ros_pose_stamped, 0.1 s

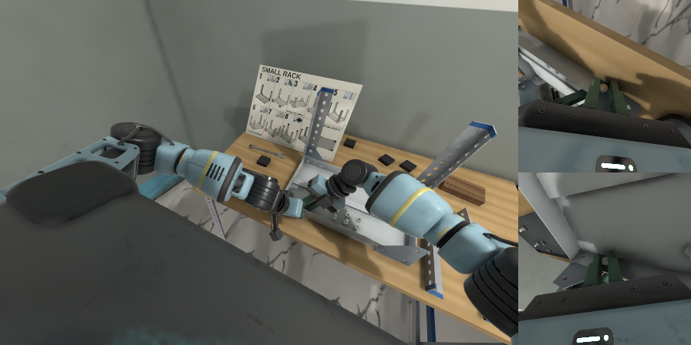R 494 66 25, -24 51 -83, -1 -85 -52, 12. L 461 74 22, 43 -40 -81, 0 90 -44, 18. Base. Head 28 49. Camera 133 38 575, 58 31 -75, 47 -88 0
right_pose: {position: {x: 0.4939, y: 0.0663, z: 0.0250}, orientation: {x: -0.955, y: -0.030, z: 0.119, w: 0.269}}
right_gripper: {position: 0.0118}
left_pose: {position: {x: 0.4612, y: 0.0742, z: 0.0220}, orientation: {x: -0.048, y: 0.950, z: -0.220, w: 0.215}}
left_gripper: {position: 0.0180}
base: {forward: 0.0000, left: 0.0000, turn_left: 0.000}
head: {pan: 0.494, tilt: 0.850}

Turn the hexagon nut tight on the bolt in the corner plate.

right_pose: {position: {x: 0.4936, y: 0.0670, z: 0.0249}, orientation: {x: -0.955, y: -0.030, z: 0.118, w: 0.270}}
right_gripper: {position: 0.0000}
left_pose: {position: {x: 0.4611, y: 0.0750, z: 0.0225}, orientation: {x: -0.057, y: 0.939, z: -0.260, w: 0.216}}
base: {forward: 0.0000, left: 0.0001, turn_left: 0.000}
